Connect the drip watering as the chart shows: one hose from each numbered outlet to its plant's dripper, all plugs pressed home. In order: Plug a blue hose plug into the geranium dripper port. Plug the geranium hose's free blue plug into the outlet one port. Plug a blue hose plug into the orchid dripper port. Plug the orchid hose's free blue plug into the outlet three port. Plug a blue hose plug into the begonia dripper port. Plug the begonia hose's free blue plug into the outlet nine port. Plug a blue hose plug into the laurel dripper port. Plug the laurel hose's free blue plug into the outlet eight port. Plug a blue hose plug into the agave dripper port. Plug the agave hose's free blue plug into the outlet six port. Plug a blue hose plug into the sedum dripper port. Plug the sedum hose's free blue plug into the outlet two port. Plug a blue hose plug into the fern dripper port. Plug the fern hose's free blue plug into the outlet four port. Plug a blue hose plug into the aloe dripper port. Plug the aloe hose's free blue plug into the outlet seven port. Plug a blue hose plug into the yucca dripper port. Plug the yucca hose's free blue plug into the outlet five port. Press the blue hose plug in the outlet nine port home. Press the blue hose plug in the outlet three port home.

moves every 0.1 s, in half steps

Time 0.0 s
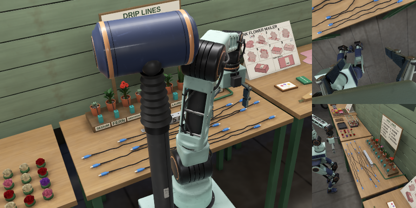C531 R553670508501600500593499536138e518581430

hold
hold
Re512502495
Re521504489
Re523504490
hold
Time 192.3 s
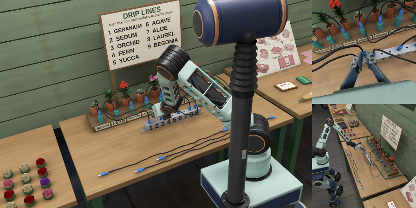C531 R479724595469564570591499542012e501610492

hold
hold
hold
hold
hold
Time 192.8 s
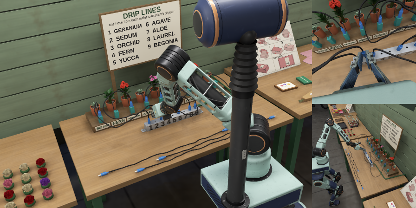C531 R480724595469564570591499542012e501610492

hold
hold
hold
hold
R500508502498500502500
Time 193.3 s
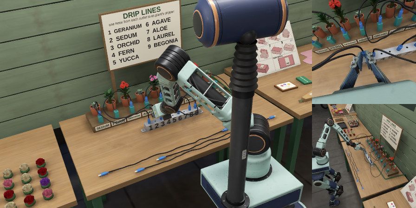C531 R480724595469564570591499542012e501610492

R500514502
R500516502498500502500
R500516500
R502518498498500500500
R502522498
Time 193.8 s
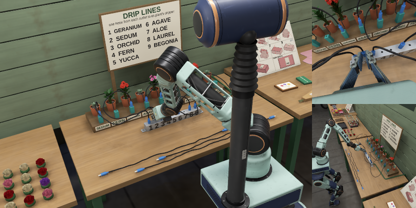C531 R480728595468565569591501542012e500612495

R502526496496500498500
R502528496494500496500
R502530496
R502532496
R502526496
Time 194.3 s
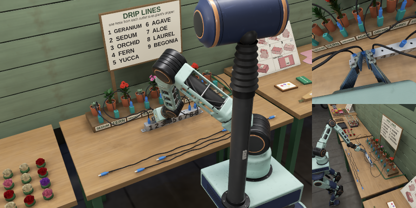C531 R480731595468565569591501542012e499614496

R502524498
R500514500496500498500
R500502502498500498500
R500500502
R500500502500500500500
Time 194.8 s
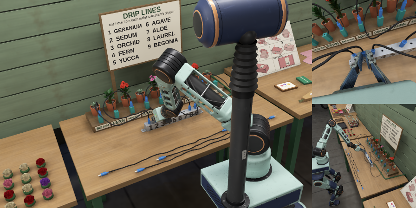C531 R479731595468565569591500542012e499614496

hold
hold
R500500502500500500510
R500500502500500500509
hold
